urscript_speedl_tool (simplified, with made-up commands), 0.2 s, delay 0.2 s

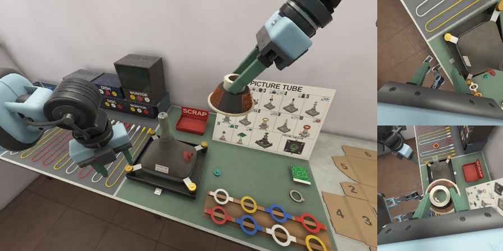R 101 148 289, -51 85 14, 27 0 96, 45. L -195 358 208, 0 100 0, 86 0 52, 56. Base. Head 0 44. Camera 554, 0 70 72, 100 0 0

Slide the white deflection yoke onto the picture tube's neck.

right: speedl(in_tool([0.171, -0.002, 0.188, 0.00, 0.00, 0.00]), a=5)
right: rq_move(180)
left: speedl(in_tool([0.000, 0.000, 0.000, 0.00, 0.00, 0.00]), a=5)
left: rq_move(124)
set_base([0.000, 0.000, 0.00])
set_head([0.00, 0.00])
